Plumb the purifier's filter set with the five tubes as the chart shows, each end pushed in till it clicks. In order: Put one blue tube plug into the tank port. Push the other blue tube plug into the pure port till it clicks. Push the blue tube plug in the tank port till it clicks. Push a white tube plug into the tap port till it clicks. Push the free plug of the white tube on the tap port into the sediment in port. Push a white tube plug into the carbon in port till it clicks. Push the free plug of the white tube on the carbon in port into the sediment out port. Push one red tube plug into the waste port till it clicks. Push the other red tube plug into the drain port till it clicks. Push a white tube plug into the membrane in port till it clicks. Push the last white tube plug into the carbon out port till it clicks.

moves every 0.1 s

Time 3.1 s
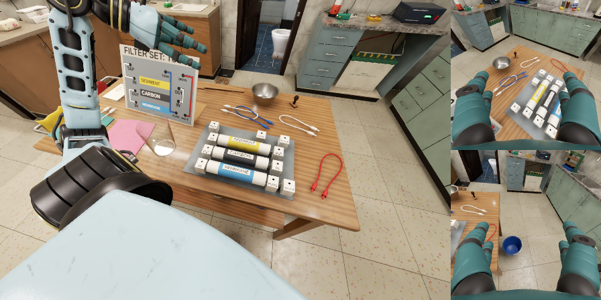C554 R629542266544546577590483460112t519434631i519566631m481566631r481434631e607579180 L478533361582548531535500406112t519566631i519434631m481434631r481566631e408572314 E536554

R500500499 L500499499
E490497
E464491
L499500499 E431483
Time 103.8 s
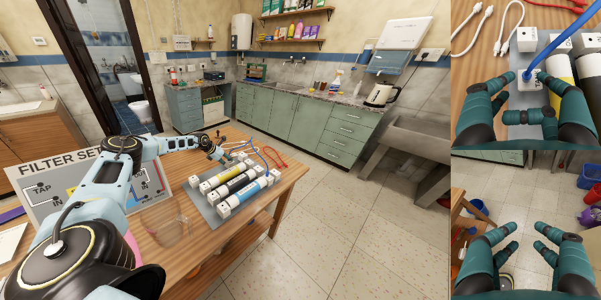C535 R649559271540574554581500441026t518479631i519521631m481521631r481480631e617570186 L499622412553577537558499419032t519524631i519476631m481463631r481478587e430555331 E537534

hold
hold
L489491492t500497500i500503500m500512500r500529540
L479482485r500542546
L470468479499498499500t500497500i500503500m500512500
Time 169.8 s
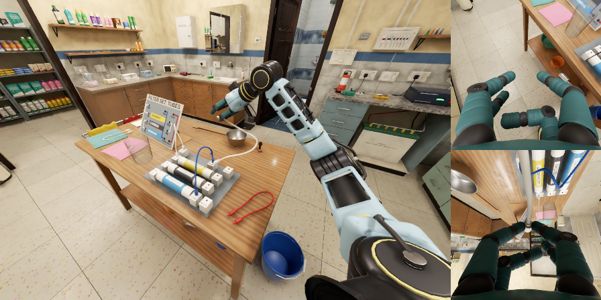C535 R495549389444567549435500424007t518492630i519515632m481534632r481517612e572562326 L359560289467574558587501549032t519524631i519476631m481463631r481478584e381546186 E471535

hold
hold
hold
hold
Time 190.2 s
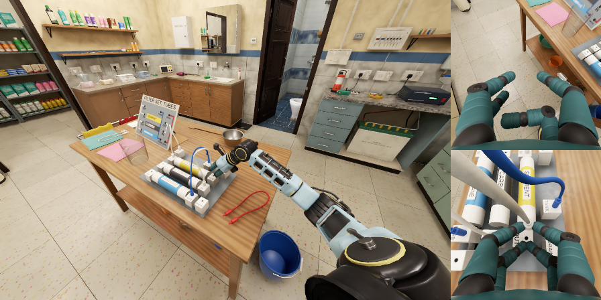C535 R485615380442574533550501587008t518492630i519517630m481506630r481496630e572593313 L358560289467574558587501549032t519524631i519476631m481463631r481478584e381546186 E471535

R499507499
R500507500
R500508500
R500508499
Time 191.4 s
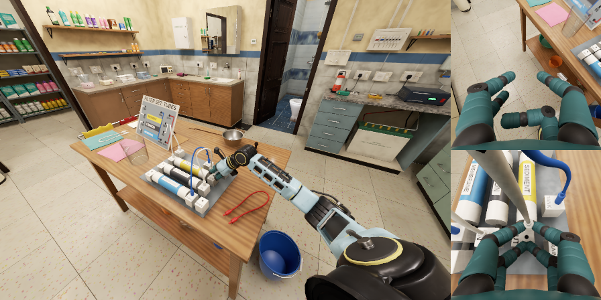C535 R485619381441574534550500587007t518493630i519516630m481506630r481496630e572595312 L359560289466574558587501549032t519524631i519476631m481463631r481478584e381547187 E471535

R499501501499500499500t501523486i500465479m500467475r500533474
hold
hold
Rt500522486
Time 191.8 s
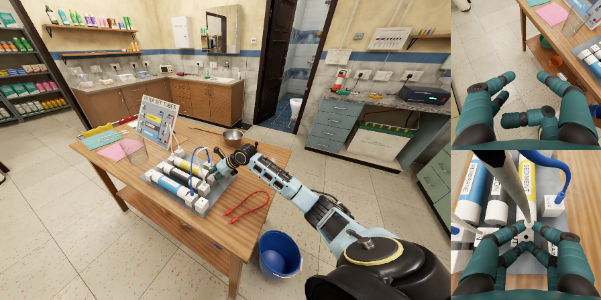C535 R485619381442574533550500587007t519493629i519516630m481506630r481496630e571595312 L359559289466574558587501549032t519524631i519476631m481463631r481478584e381546186 E471535

hold
Rt500523485i500463477m500466473r500534472
hold
R499501499t500521488i500464477m500490494r500505496
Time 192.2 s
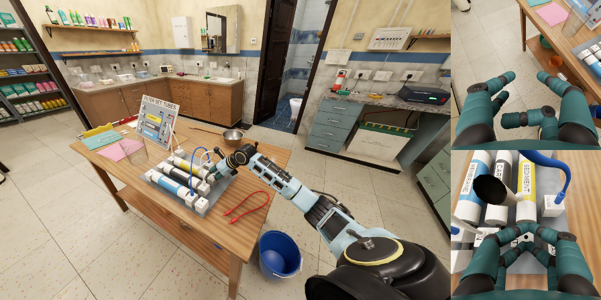C535 R485619381442574533550500587000t519499626i519509627m481506630r481496630e571595312 L358560289466574558587501549032t519524631i519476631m481463631r481478584e381546186 E471535

Rm500486492r500491501
hold
Rm500486492r500490501
Rm500486491r500490501
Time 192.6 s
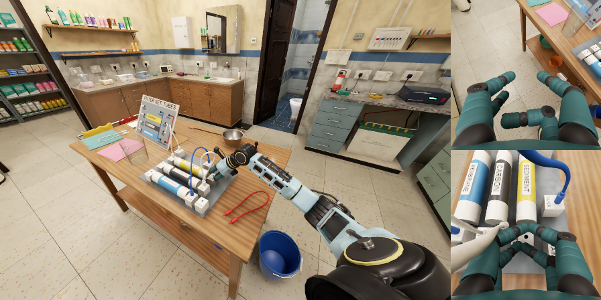C535 R485619381442574534550500587000t519499627i519509627m481497625r481485631e572595312 L358560289466574558587501549032t519524631i519476631m481463631r481478584e381546186 E471535

Rm500487491r500490501
Rm500489491r500489500
Rm500492492r500488500
Rm500494493r500487501
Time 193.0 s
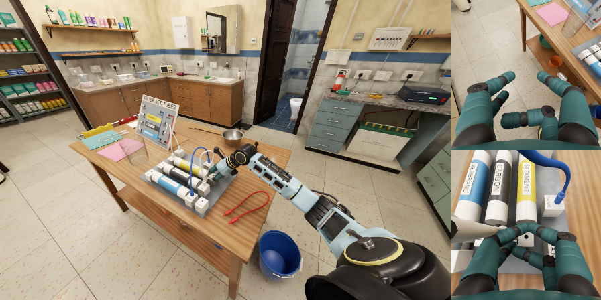C535 R485619381442574533550500587000t519499627i519509627m481485615r481475630e572595312 L358560289466574558587501549032t519524631i519476631m481463631r481478584e381546186 E471535

Rm500496494r500484501
Rm500497494r500484501
Rm500498494r500489499
Rm500498494r500498499
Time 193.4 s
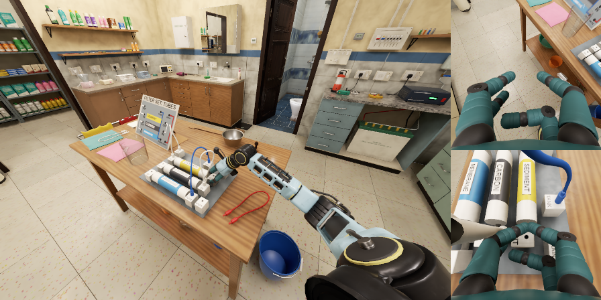C535 R485619380442574533550500587000t519499627i519509627m481481608r481459631e572595311 L358560289467574558587501549032t519524631i519476631m481463631r481478584e381546186 E471535

Rm500498494r500502499
Rm500498494r500503500
Rm500498494r500503500
R500498500m500499494
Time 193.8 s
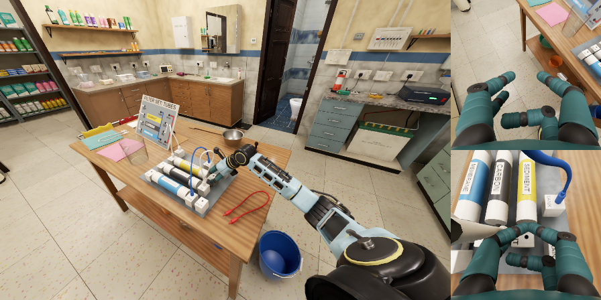C535 R485619380442574533550500587000t519499627i519509627m481479601r481462631e572595311 L358560289467574558587501549032t519524631i519476631m481463631r481478584e381546186 E471535

R501492499m500499494
R501486499m500499494
R501483499m500500494
R501484499m500500494
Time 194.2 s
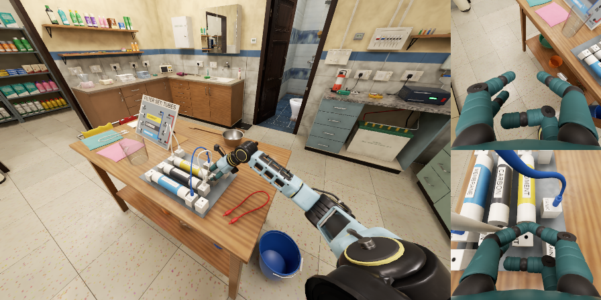C535 R486615380442574533550500587000t519499627i519509627m481478594r481463631e572594312 L358560289467574558587501549032t519524631i519476631m481463631r481478584e381546186 E471535

Rm500500494
Rm500500494
Rm500500494
R499499500
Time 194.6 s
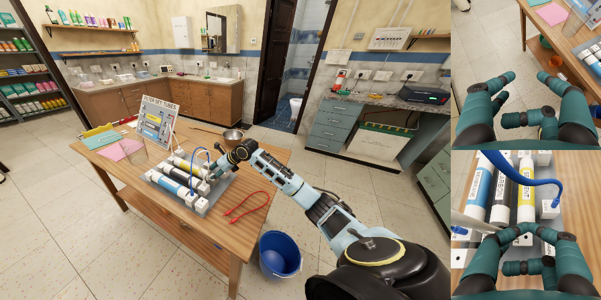C535 R486613380442574533550500587000t519499627i519509627m481478587r481463631e572593313 L358560289467574558587501549032t519524631i519476631m481463631r481478584e381546186 E471535

hold
Rt500511494i500478486m500502507r500507501
R507498494t500481504i500511503m500538544r500517500
R519497487i500511504m500535543
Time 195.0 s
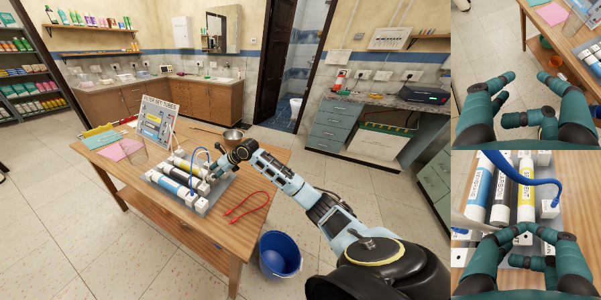C535 R487613380442574534550500587003t519491629i519511628m481491612r481473631e573593312 L358560289467574558587501549032t519524631i519476631m481463631r481478584e381546186 E471535

R524499475499501498500m500533529
R521503466497501495500m500521511
R512508462496500493500r500502500
R503511462495500492500
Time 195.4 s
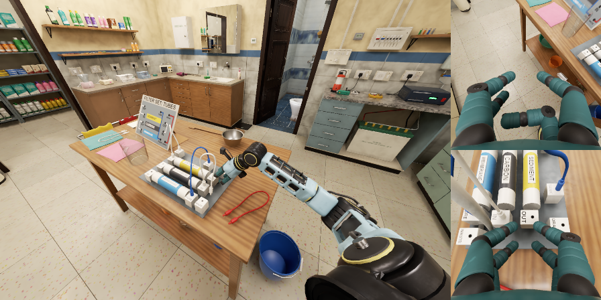C535 R494614369446578532551500586023t519480631i519519631m481518630r481480631e581592308 L358560289467574558587501549032t519524631i519476631m481463631r481478584e381546186 E471535

R499510471496500494500i500501500
hold
R499502493
R499500498499500499500
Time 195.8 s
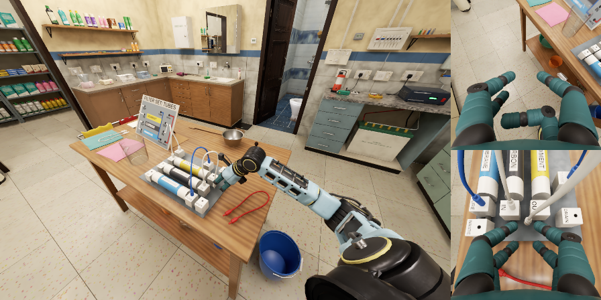C535 R494616364449581530551500586023t519480631i519520631m481519631r481480631e583592307 L358560289467574558587501549032t519524631i519476631m481463631r481478584e381546186 E471535

R499500499
hold
hold
hold
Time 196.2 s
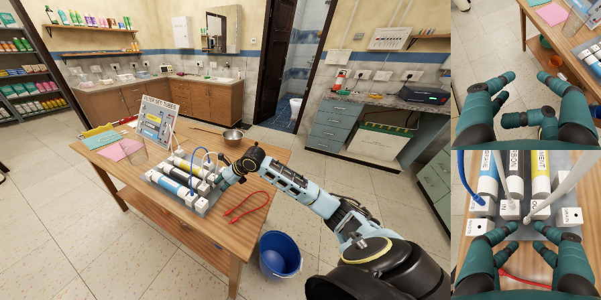C535 R494616364450581530551500586024t519480631i519520631m481519631r481480631e583592307 L358560289467574558587501549032t519524631i519476631m481463631r481478584e381546186 E471535

hold
hold
hold
hold
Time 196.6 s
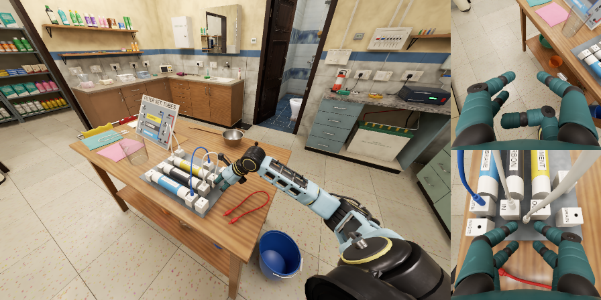C535 R494616364450581530551500586024t519480631i519520631m481519631r481480631e583592307 L358560289466574558587501549032t519524631i519476631m481463631r481478584e381546186 E471535

hold
hold
hold
R499506498502506501500
R498511497503513503500
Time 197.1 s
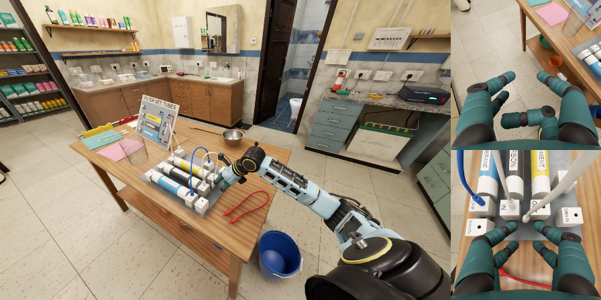C535 R494616364450581531552500585024t519480631i519520631m481519631r481480631e583592307 L358560289467574558587501549032t519524631i519476631m481463631r481478584e381546186 E471535

R497516496504518505500
R496517497505520506500
R494520499504518505500
R492521503504514504500
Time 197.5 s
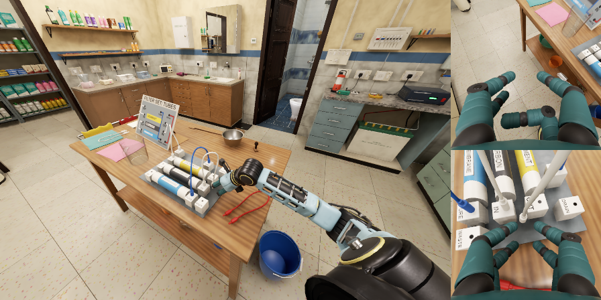C535 R493622363453576545569500572024t519480631i519520631m481520631r481480631e583597302 L358560289467574558587501549032t519524631i519476631m481463631r481478584e381546186 E471535

R491519506502509502500
R492516507
R496510508e495501502
R500505509
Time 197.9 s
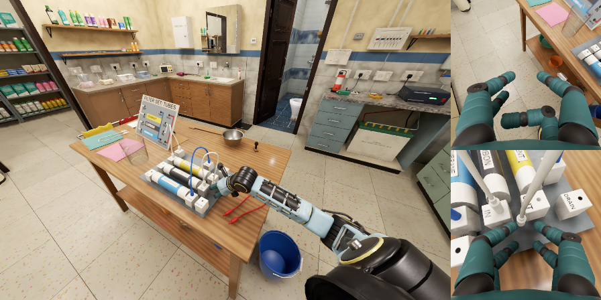C535 R491627365456575549574500567024t519480631i519520631m481520631r481480631e580601300 L358560289466574558587501549032t519524631i519476631m481463631r481478584e381546186 E471535

R502501509
R502500509
R499500507
R497500506
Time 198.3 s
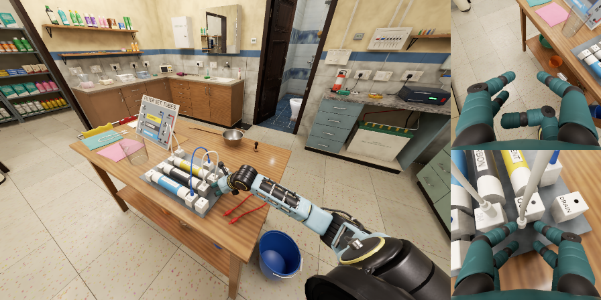C535 R491628369456575550575500567024t519480631i519520631m481520631r481480631e579600302 L358560289466574558587501549032t519524631i519476631m481463631r481478584e381546186 E471535

hold
hold
hold
hold
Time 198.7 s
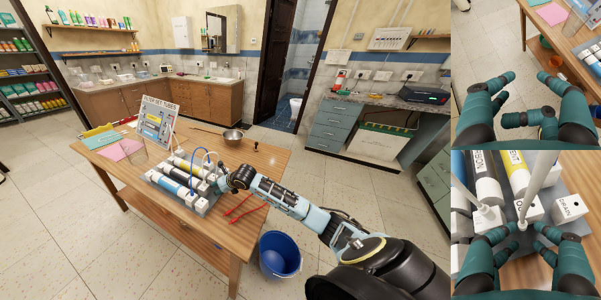C535 R491628369456575550575500567024t519480631i519520631m481520631r481480631e578600302 L358560289466574558587501549032t519524631i519476631m481463631r481478584e381546186 E471535

hold
hold
R498500500
R498500501
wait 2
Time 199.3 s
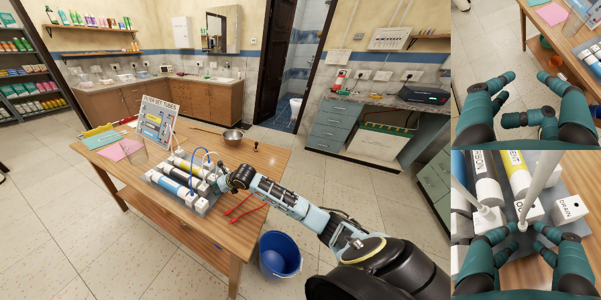C535 R490628370456575550575500567024t519480631i519520631m481520631r481480631e578600302 L358560289466574558587501549032t519524631i519476631m481463631r481478584e381546186 E471535

hold
hold
hold
Rt500504500i500495500m500495500r500505500
hold
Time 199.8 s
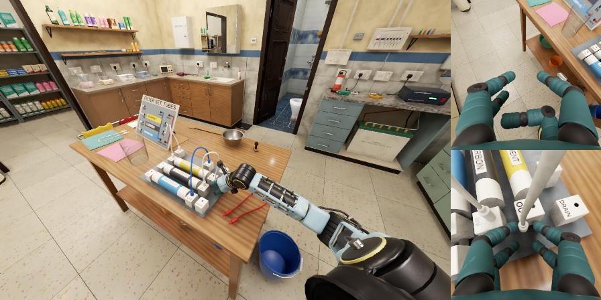C535 R490628370456575550575500567020t519482631i519518631m481517631r481482631e578600302 L358560289467574558587501549032t519524631i519476631m481463631r481478584e381546186 E471535

Rt500504500i500495500m500495500r500505500
Rt500504500i500494500m500495500r500505500
Rt500504500i500495500m500495500r500505500
Rt500502500i500497500m500495500r500505500
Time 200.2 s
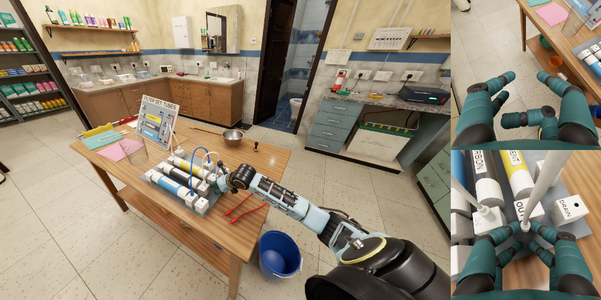C535 R490628370456575550575500567012t519486631i519514632m481512631r481488631e578600302 L358560289466574558587501549032t519524631i519476631m481463631r481478584e381546186 E471535

Rt500499500i500500499m500495500r500505500
Rm500495500r500505500
Rm500495500r500505500
Rt500501500i500498500m500499500r500501500
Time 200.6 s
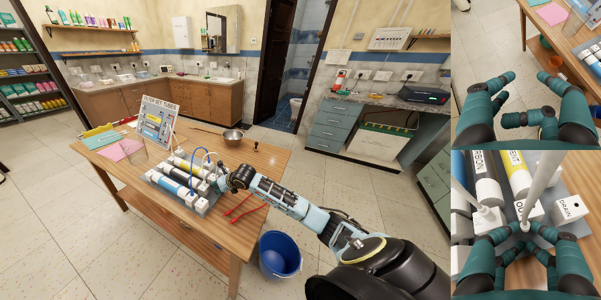C535 R490628370456575550575500567014t519484631i519514631m481507631r481493631e578600302 L358560289466574558587501549032t519524631i519476631m481463631r481478584e381546186 E471535

Rt500512495i500483493m500485492r500515492
Rt500522490i500469483m500472481r500528481
Rt500527484i500461472m500464471r500536471
Rt500525486i500462473r500535473
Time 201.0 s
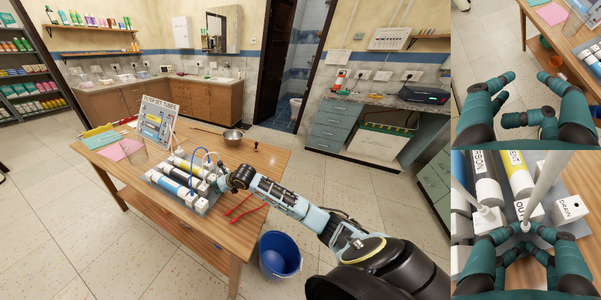C535 R490628370456575550575500567008t519488630i519512631m481504630r481495630e578600302 L358560289466574558587501549032t519524631i519476631m481463631r481478584e381546186 E471535

Rm500466473r500534473
hold
Ri500462472
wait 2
R499487500
R499474501
R500461504500499500500
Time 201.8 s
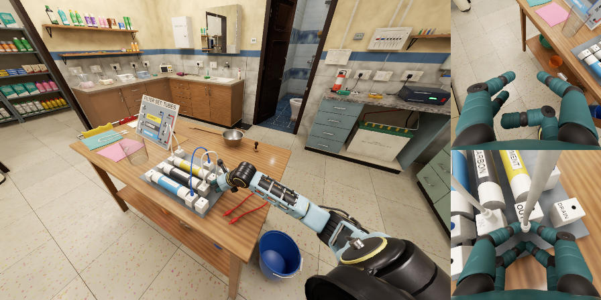C535 R490624370456575550575500567008t519488630i519512631m481504630r481495630e578600303 L358560289466574558587501549032t519524631i519476631m481463631r481478584e381546186 E471535

R500456509500497500500
R497462520500493500500
R493473529501489500500
R488490527501488500500
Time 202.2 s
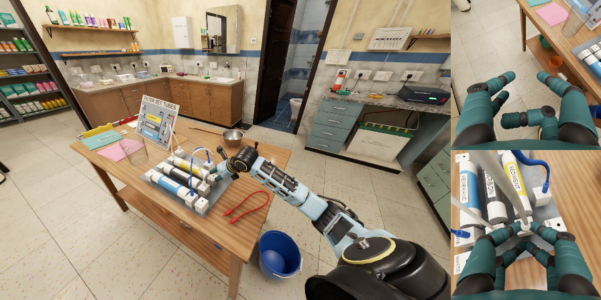C535 R490612375453575547570500571008t519488630i519512631m481504630r481495630e575596309 L358560289466574558587501549032t519524631i519476631m481463631r481478584e381546186 E471535

R486503519501489501500
R489507509500492501500
R493505503
hold
